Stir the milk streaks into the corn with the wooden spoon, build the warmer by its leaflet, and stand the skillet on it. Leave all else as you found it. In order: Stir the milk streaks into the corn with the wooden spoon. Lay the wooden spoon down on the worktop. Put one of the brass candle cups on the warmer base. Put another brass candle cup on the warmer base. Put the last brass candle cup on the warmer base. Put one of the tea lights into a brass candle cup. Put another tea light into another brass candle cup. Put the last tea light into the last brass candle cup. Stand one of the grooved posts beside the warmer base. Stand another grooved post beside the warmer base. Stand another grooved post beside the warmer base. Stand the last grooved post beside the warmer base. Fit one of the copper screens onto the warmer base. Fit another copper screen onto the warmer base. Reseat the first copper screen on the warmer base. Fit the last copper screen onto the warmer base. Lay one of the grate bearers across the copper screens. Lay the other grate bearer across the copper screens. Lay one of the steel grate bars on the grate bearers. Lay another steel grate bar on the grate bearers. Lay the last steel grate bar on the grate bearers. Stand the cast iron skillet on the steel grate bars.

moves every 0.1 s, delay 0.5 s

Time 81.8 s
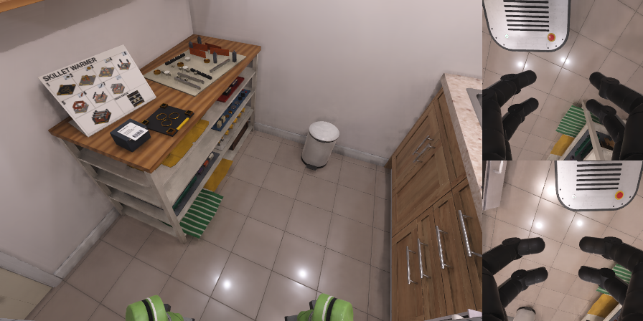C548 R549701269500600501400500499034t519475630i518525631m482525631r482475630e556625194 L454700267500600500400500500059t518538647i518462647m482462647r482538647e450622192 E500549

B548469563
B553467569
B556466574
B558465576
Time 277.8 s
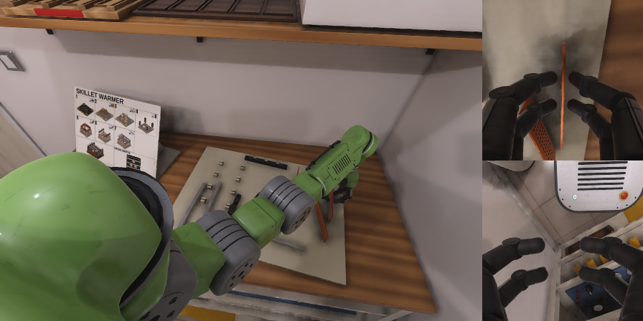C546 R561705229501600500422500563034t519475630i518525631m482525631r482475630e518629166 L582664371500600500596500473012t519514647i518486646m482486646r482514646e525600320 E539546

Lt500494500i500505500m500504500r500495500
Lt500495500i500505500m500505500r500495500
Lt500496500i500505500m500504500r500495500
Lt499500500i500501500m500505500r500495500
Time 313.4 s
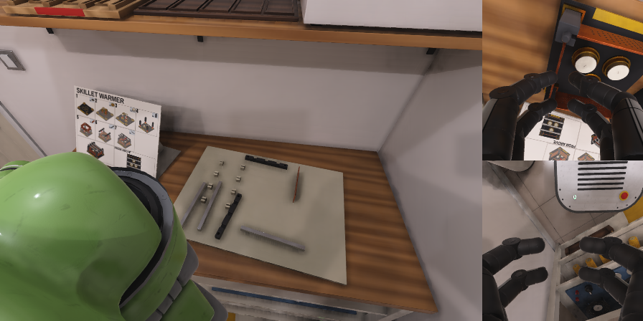C546 R561704229501600500422500563034t519475630i518525631m482525631r482475630e519629167 L389646344501595531402508481012t519514646i518486647m482486647r482514646e446620289 E539546

L491499491491469496500e493485505
Re501499500 L491499492492469497500e494486505
L491502492493470498500e493490505
Re500501500 L492504492493473499500e494492504
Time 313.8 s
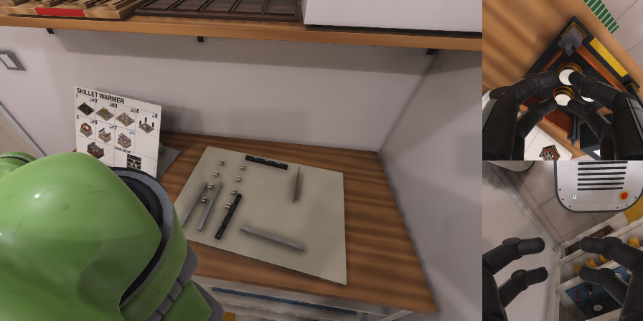C546 R561705229501600500422500563034t519475630i518525631m482525631r482475630e519629167 L385647340500598519422512439012t519514646i518486647m482486647r482514646e444615290 E539546

L494507494495480500500e495497503
L497509496497487500500
L500506498
hold
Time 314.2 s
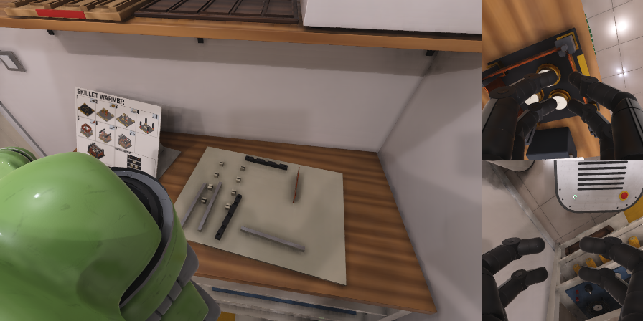C546 R561705229501600500422500563034t519475630i518525631m482525631r482475630e519629167 L380647336500600507459506409012t519514646i518486647m482486647r482514646e441609293 E539546

L501499500
L501499500500500500500
hold
L500501500
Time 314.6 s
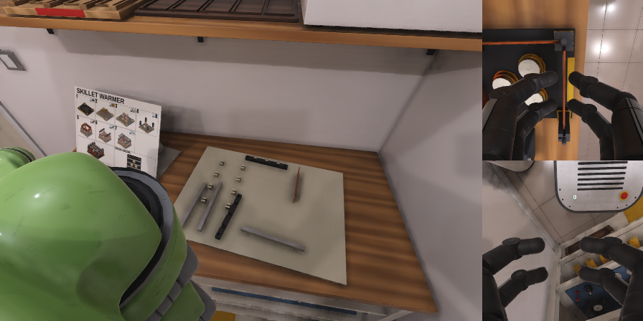C546 R561704229501600500422500563034t519475630i518525631m482525631r482475630e519629167 L378650334500600500485500401012t519514646i518486647m482486647r482514646e440609293 E539546

L497509500
L493518500
L494522500
L498520500500500501500
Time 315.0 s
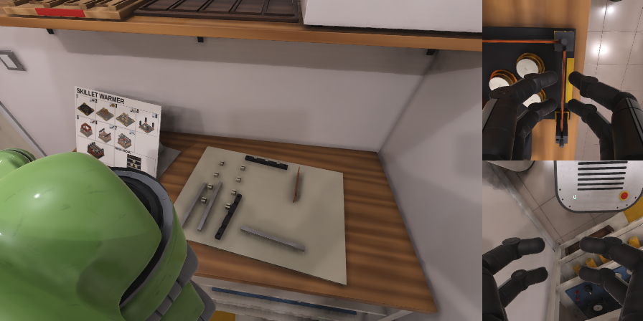C546 R561705229501600500422500563034t519475630i518525631m482525631r482475630e519629167 L378650334500600500485500401012t519514646i518486647m482486647r482514646e440609294 E539546

L501513499
L501505499
L501501499
hold
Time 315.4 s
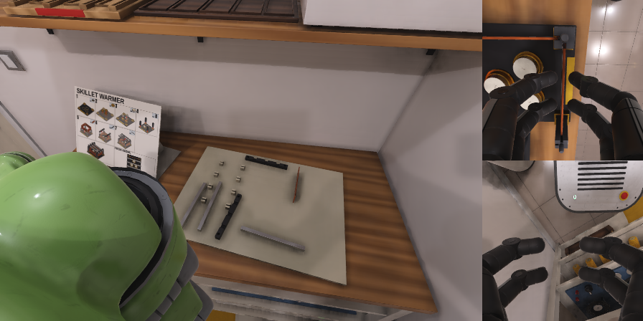C546 R561705229501600500422500563034t519475630i518525631m482525631r482475630e519629167 L375656334500600500485500401012t519514646i518486647m482486647r482514646e438612294 E539546

hold
Lt500497500i500503500m500504500r500498500
Lt500495500i500505500m500506500r500496500
Li500505500
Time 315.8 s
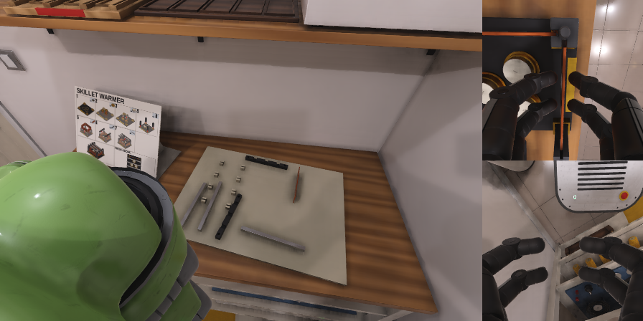C546 R562705229501600500422500563034t519475630i518525631m482525631r482475630e519629167 L375661334500600500485500401012t519514646i518486647m482486647r482514646e439615294 E539546

Lt500495500i500506499m500506499r500496500
Lt500495500i500506499m500505499r500496500
Lt500498500i500501500m500501499r500496500
Lt500501500r500496501
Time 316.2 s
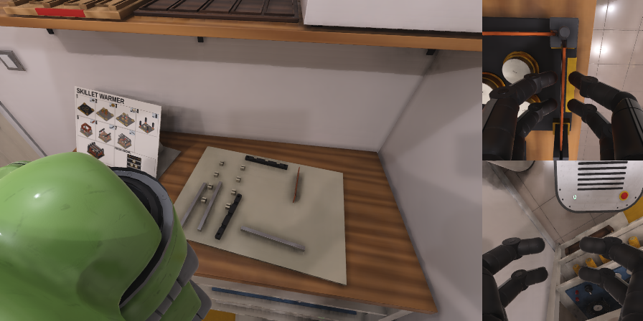C546 R561705229501600500422500563034t519475630i518525631m482525631r482475630e519629167 L375661334500600500485500401009t519512647i518487647m482488647r482513646e439615294 E539546

Lt500495498i500507497m500507497r500495498
Lt500487494i500518491m500519491r500485492
Lt500480489i500527484m500528484r500475484
Lt500479488i500529482m500529482r500473483
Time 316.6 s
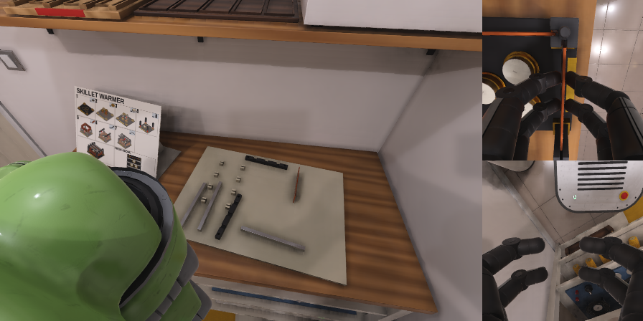C546 R561705229501600500422500563034t519475630i518525631m482525631r482475630e519629167 L375661334500600500485500401000t519508647i518492647m482492647r482509646e439615294 E539546

Lt500480489i500528483m500529483
Lr500474484
L501496500
L501493500
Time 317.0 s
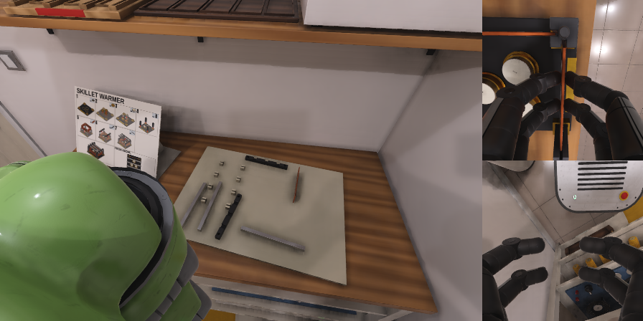C546 R561705229501600500422500563034t519475630i518525631m482525631r482475630e519629166 L375661334500600500485500401000t519507647i518493646m482493646r482507646e439615294 E539546

L501492500
L502493500
hold
hold
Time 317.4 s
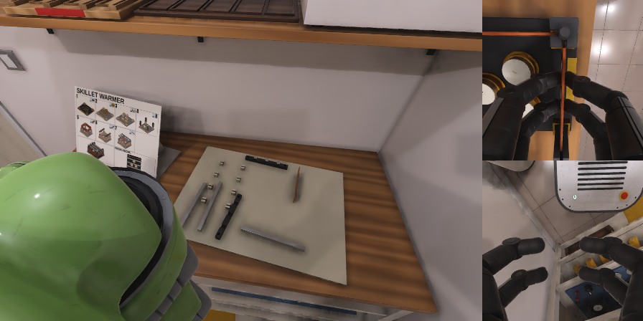C546 R562705229501600500422500563034t519475630i518525631m482525631r482475630e519629167 L375661334500600500485500401000t519506646i518493646m482493646r482506646e439615294 E539546

hold
L501497499500500501500
L501495500500500502500t500483491i500525487m500525486r500478488
L501496500500500502500t500484492i500522488m500523488r500480489
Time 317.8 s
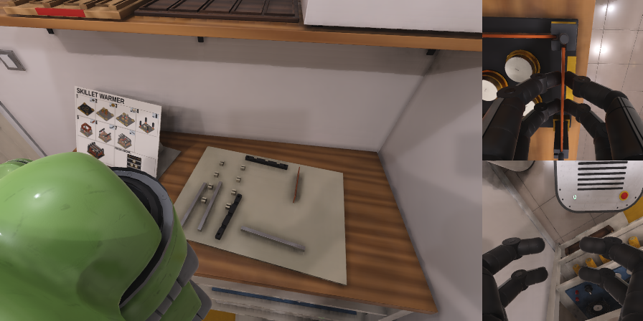C546 R562705229501600500422500563034t519475630i518525631m482525631r482475630e519629167 L375658334500600500485500401000t519506646i518493646m482494646r482506646e439614294 E539546

Lt500485493i500521490m500521489r500482491
Lt500486493i500520490m500520490r500483491
Lt500487493i500519490m500519490r500484491
Lt500487494i500518491m500518491r500485492
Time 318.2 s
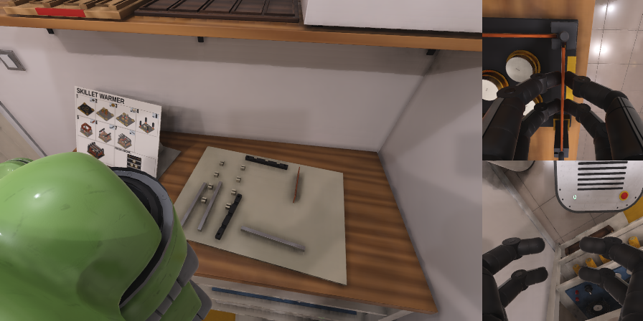C546 R562705229501600500422500563034t519475630i518525631m482525631r482475630e519629167 L375658334499600500485500401000t519506646i518493646m482494646r482506646e439614294 E539546

L500501500t500488494
L500503500501501501500i500517491
L501505500r500485493
L501506499
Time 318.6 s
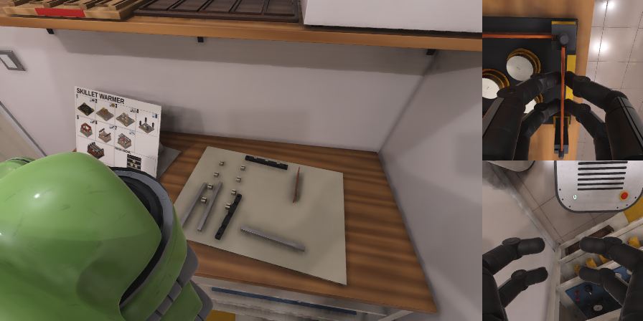C546 R562705229501600500422500563034t519475630i518525631m482525631r482475630e519629167 L375658334498600500485499401000t519506646i518493646m482493646r482507646e439614294 E539546

L501505500
L501504500
hold
L501500499
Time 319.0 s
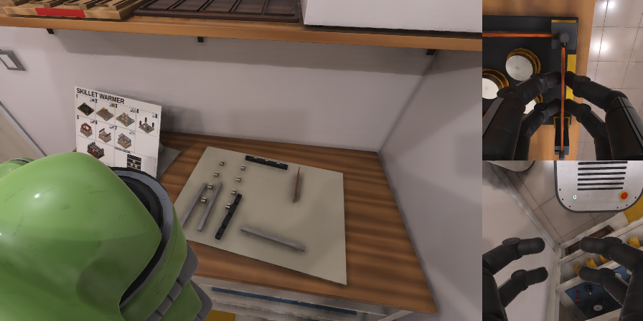C546 R562705229501600500422500563034t519475630i518525631m482525631r482475630e519629167 L375659334497600500484500401000t519506647i518493646m482493646r482507646e440615293 E539546

hold
L501499500
L501499500t500491496i500513494m500513494r500489495
Lt500497498i500504498m500504498r500496498
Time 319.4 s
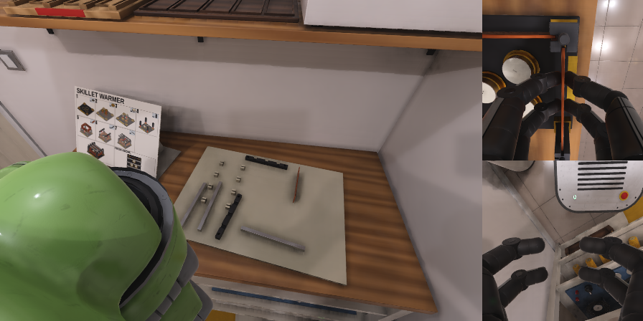C546 R562705229501600500422500563034t519475630i518525631m482525631r482475630e519629167 L375662334497600501484500401000t519506647i518493646m482494646r482507646e440616293 E539546

Lt500501500i500499500m500499500r500501500
Lt500501500i500499500m500499500r500501500
Lt500502500i500499500m500498500r500502500
Lt500502500i500498500m500498500r500502500
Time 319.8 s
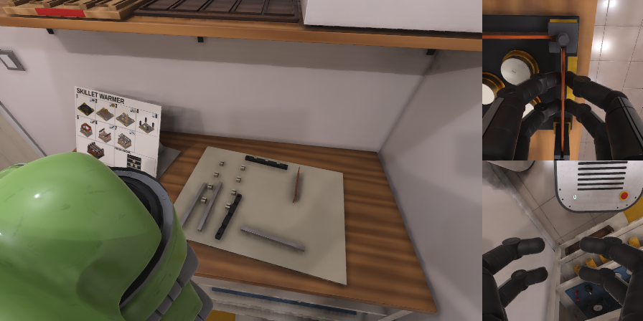C546 R561705229501600500422500563034t519475630i518525631m482525631r482475630e519629167 L375662334497600501484500401000t519506647i518493646m482494646r482507646e440616293 E539546

Lt500505500i500495500m500495500r500505500
Lr500504500
Li500497500
hold
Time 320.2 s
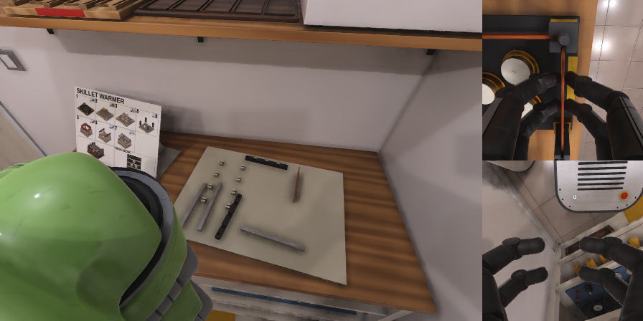C546 R561705229501600500422500563034t519475630i518525631m482525631r482475630e519629166 L375662334497600501484500401002t519508647i518491647m482491647r482509647e440616293 E539546

hold
hold
L501485500
L502471502
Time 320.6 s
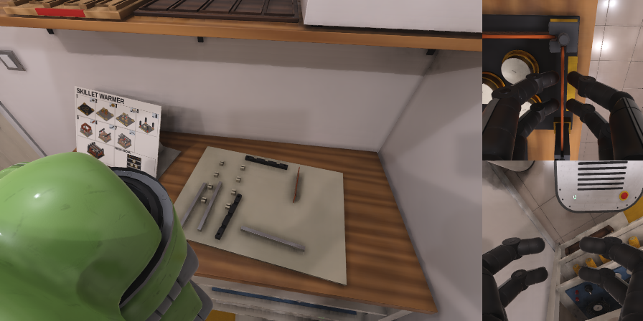C546 R561705229501600500422500563034t519475630i518525631m482525631r482475630e519629167 L375662334497600501484500401011t519513647i518487647m482487647r482513647e440616293 E539546

L507467511500503500500
L514471522500507500500
L522481534500510500500
L529491542499512500500
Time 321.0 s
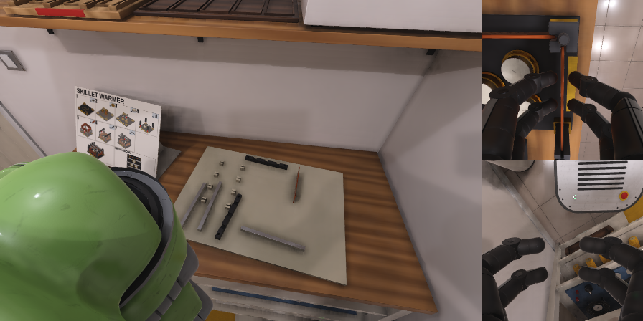C546 R561705229501600500422500563034t519475630i518525631m482525631r482475630e519629167 L375661334497600501484500401011t519514647i518486647m482486647r482514647e439615293 E539546

L533496545500514499500e507493518
L536498544500514499500e510495519
L538499541500514500500e511498518
L540500539501514500500e513499517
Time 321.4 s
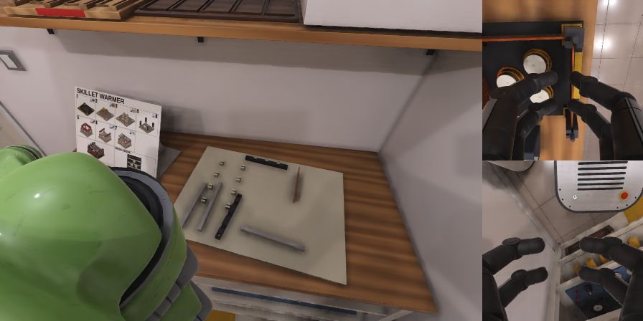C546 R561705230501600500422500563034t519475630i518525631m482525631r482475630e519629167 L378648341497600501477500403011t519514647i518486647m482486647r482514647e440609298 E539546

L542499537501514499500
L544499535501514499500
L545499533501514500500
L547499531500513500500
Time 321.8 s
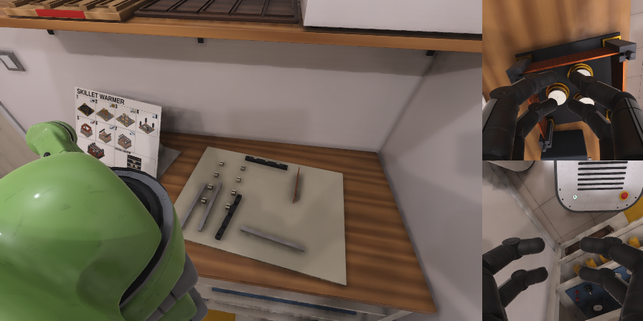C546 R562705229501600500422500563034t519475630i518525631m482525631r482475630e519629166 L393647360498600500458499409011t519514647i518486647m482486647r482514647e444607306 E539546

L549499528500513499500
L550499525501514499500
L551500522501514500500
L552499520500513500500
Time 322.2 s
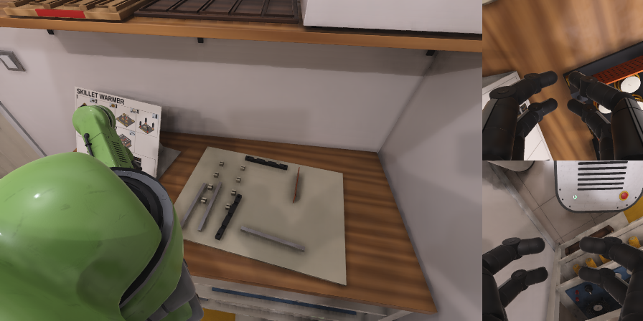C546 R561705229501600500422500563034t519475630i518525631m482525631r482475630e519629166 L411648377498600501440500420011t519514647i518486647m482486647r482514647e450607313 E539546

L553499517500513499500
L553499515500513499500
Re500501500 L554499512500513499500e521496507
L555499510501513499500e521496507
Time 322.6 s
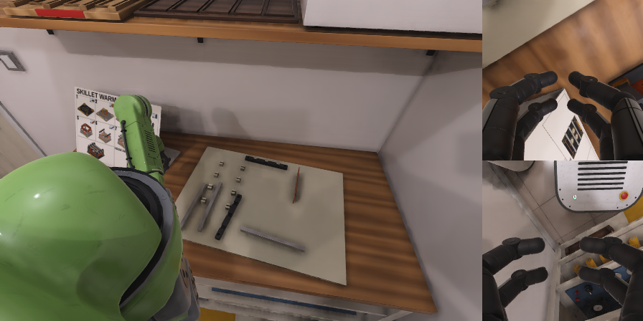C546 R561705229501600500422500563034t519475630i518525631m482525631r482475630e518629166 L432648389498600501425500434011t519514647i518486647m482486647r482514647e458606318 E539546

L556499507501513499500e522498505
L556499504500513500500
L556498501500513499500
L556499498500513499500
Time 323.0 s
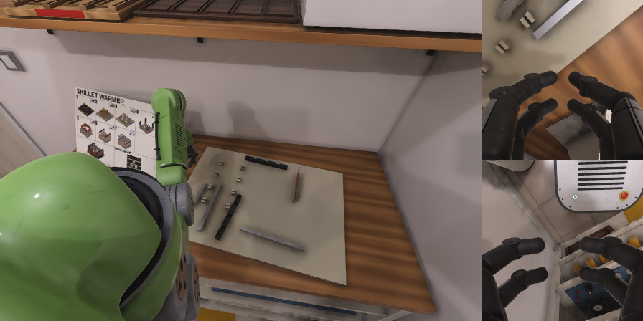C546 R561705229501600500422500563034t519475630i518525631m482525631r482475630e518629166 L455648396499600500413499450011t519514647i518486647m482486647r482514647e466605323 E539546

L556499496500513499500
L556499494500512499500
L555499491500512499500
L554499488500513500500
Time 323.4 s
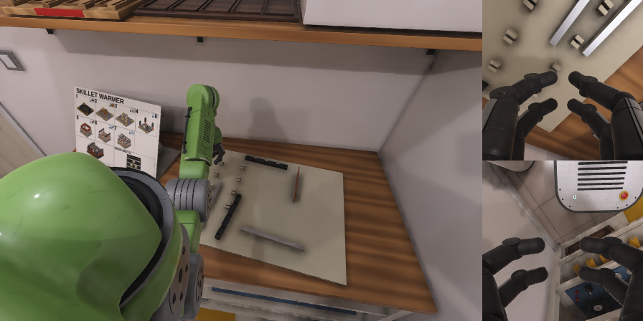C546 R561705229501600500422500563034t519475630i518525631m482525631r482475630e518629166 L479647400499600500405499468011t519514647i518486647m482486647r482514647e476603325 E539546

L554499485500513500500
L553499483500512499500
L552499481500512499500
L551500479500513499500e522497494
